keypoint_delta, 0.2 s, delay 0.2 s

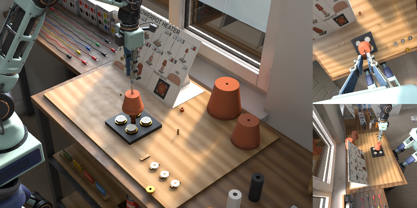R -86 949 1380, 0 100 0, 53 0 -85, 17. Base. Camera 1217, 0 62 78, 100 0 0

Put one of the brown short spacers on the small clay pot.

R500504500505499492494499508
